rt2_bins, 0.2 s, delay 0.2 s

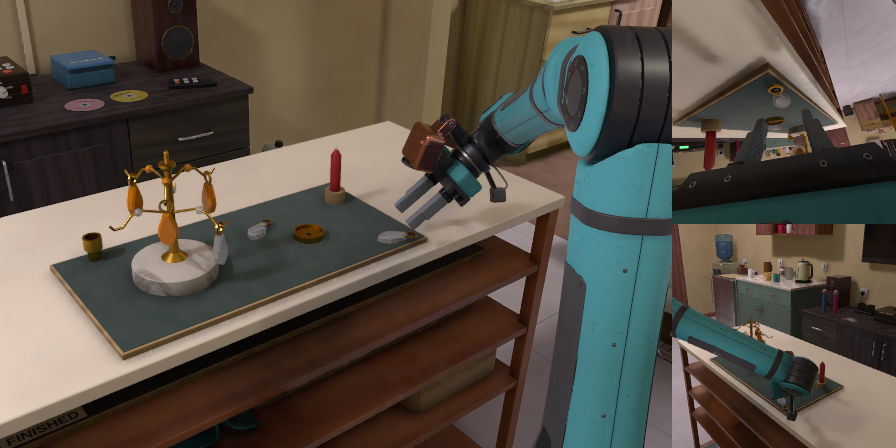R 538 -362 64, 45 59 -67, -81 58 -3, 49. Camera -57 567 615, 56 -69 -47, -77 -64 3

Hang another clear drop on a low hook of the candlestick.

0 128 128 128 128 128 128 142
